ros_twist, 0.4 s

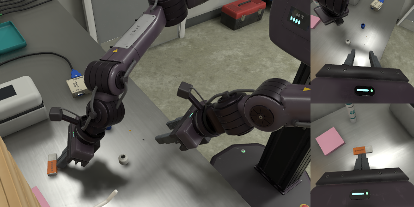R 757 -169 16, 57 -25 -78, -41 -91 0, 1. L 520 -47 99, 29 -64 -71, -91 -42 0, 42. Camera 797 323 653, -39 -59 -70, -83 55 0

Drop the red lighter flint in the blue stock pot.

right_twist: {linear: {x: -0.002, y: -0.002, z: 0.034}, angular: {x: 0.00, y: 0.00, z: 0.00}}
right_gripper: {position: 0.000}
left_twist: {linear: {x: 0.000, y: 0.000, z: 0.000}, angular: {x: 0.00, y: 0.00, z: 0.00}}
left_gripper: {position: 0.042}
